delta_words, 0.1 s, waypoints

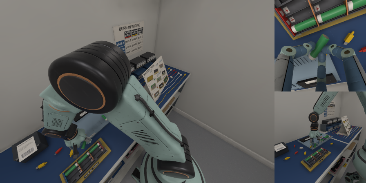R -321 599 178, -5 100 6, -100 -5 4, 11, tips 0 -20 147, 7 8 143, -6 8 144. Base. Camera 680, 0 70 71, 100 0 0

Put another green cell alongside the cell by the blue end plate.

R left 15 down 3 near 78 tipnear 1 cw 26 tipleft 3 close 10t500515493i493491495m508490494 B500500500
